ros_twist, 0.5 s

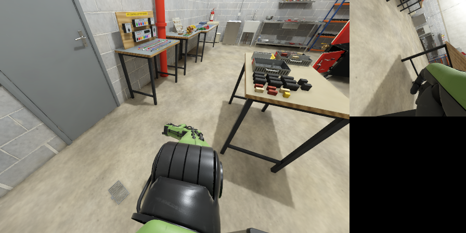R 133 -700 489, -55 -8 -83, -12 -98 18, 29, tips 16 17 107, 16 77 108, 7 43 74, -10 40 66. Base. Head -76 43. Camera 72 -81 1259, 18 -71 -68, -97 -24 0

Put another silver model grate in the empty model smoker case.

twist: {linear: {x: 0.000, y: 0.000, z: 0.000}, angular: {x: 0.00, y: 0.00, z: 0.00}}
gripper: {position: 0.029}
thumb: {thumb_x: 0.000, thumb_y: 0.000, thumb_z: 0.000}
index: {index_x: 0.000, index_y: 0.000, index_z: 0.000}
middle: {middle_x: 0.000, middle_y: 0.000, middle_z: 0.000}
ring: {ring_x: 0.000, ring_y: 0.000, ring_z: 0.000}
cmd_vel: {linear: {x: 0.111, y: 0.000}, angular: {z: 0.000}}
head: {pan: 0.00, tilt: 0.00}
